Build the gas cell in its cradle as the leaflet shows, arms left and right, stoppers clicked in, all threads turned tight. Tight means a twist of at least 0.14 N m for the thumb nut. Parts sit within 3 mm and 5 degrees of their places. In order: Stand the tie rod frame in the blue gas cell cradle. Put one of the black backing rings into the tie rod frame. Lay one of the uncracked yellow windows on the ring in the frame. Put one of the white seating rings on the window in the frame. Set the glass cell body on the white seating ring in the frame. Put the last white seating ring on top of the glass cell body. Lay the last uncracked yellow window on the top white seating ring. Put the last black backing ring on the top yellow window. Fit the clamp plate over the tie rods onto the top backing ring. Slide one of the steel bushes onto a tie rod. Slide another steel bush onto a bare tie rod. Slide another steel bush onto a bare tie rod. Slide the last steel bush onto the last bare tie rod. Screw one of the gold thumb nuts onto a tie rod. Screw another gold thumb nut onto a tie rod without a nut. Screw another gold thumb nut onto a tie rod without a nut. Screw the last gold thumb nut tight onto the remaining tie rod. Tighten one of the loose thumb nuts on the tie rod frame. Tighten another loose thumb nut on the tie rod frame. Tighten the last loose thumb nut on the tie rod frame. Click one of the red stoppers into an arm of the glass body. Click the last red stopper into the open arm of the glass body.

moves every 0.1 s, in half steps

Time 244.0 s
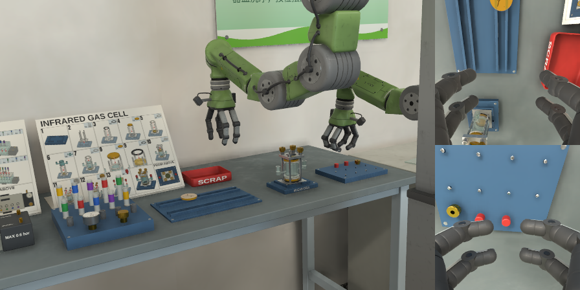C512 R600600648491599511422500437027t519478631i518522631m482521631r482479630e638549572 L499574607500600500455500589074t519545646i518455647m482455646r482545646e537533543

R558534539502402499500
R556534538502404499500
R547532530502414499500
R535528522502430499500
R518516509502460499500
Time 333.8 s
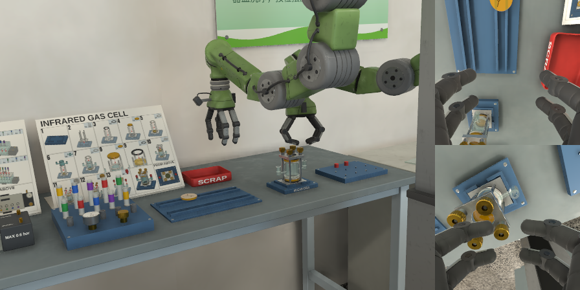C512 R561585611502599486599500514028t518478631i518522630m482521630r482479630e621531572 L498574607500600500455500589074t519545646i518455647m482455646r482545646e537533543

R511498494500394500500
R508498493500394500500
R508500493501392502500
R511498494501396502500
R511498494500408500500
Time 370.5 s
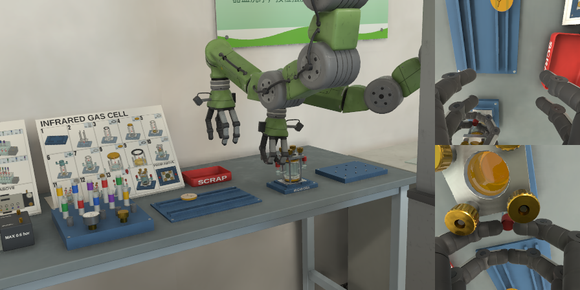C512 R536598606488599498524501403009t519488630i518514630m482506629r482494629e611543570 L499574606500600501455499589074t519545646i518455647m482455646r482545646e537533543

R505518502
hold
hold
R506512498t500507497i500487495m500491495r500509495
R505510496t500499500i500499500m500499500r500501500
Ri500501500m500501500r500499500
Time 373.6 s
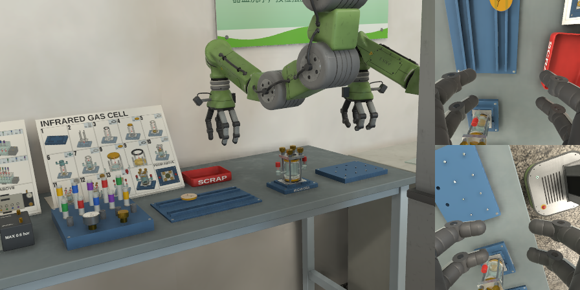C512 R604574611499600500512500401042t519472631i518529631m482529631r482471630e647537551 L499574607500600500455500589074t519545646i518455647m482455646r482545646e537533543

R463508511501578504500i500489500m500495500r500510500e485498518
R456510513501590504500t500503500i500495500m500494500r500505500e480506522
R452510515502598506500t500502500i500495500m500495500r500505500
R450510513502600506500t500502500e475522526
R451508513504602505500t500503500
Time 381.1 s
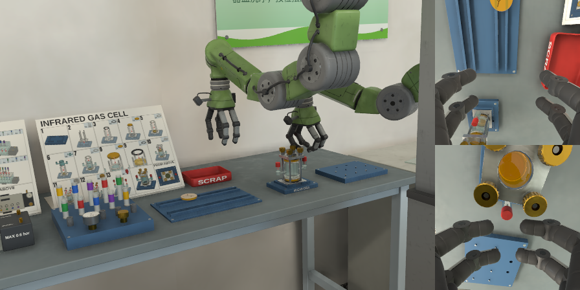C512 R568590623509599508436500577032t519476630i518524631m482520631r482481631e621548571 L499574607500600500455500589074t519545646i518455647m482455646r482545646e537533543

R514430497t500490500i500511500
R542444498496500501500t499496500i500504500r500492500
R573462498495500504500
R597474498494500506500
R603478498494500506500
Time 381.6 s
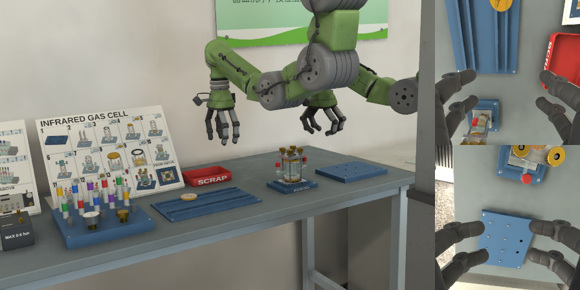C512 R583578622505600505435499576045t518469631i518530631m482530631r482470631e629544569 L498574607500600500455500589074t519545646i518455647m482455646r482545646e537533543

R603482498493500505500
R601482497493500505500
R588484497493500505500
R569488497495502504500
R542494498
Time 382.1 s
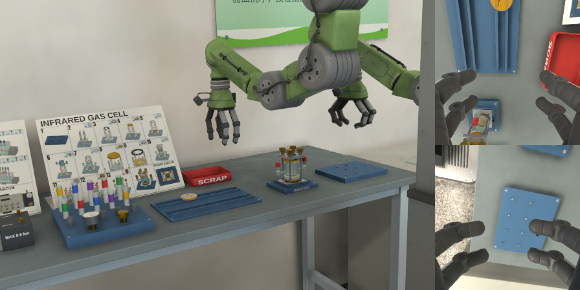C512 R604574622500600501436499577045t518469631i518530631m482530631r482470631e641540561 L499574607500600500455500589074t519545646i518455647m482455646r482545646e537533543

R516498498497500499500
Re507456489
R501500497
hold
hold
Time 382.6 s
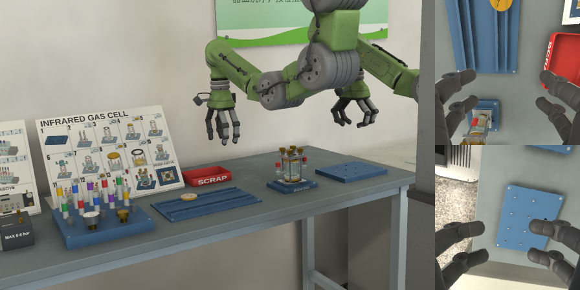C512 R605574622501600500436501577045t518469631i518530631m482530631r482470631e642539561 L499574607500600500455500589074t519545646i518455647m482455646r482545646e537533543

hold
hold
hold
hold
hold
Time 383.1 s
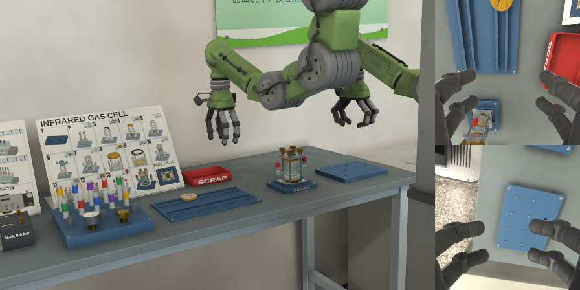C512 R605574622501600500436501577045t518469631i518530631m482530631r482470631e642539561 L499574607500600500455500589074t519545646i518455647m482455646r482545646e537533543

hold
hold
hold
hold
hold
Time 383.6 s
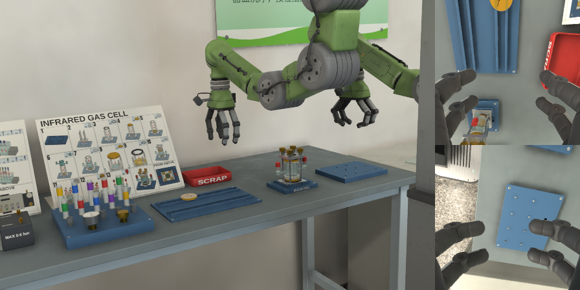C512 R605574622501600500436501577045t518469631i518530631m482530631r482470631e642539561 L499574607500600500455500589074t519545646i518455647m482455646r482545646e537533543

done
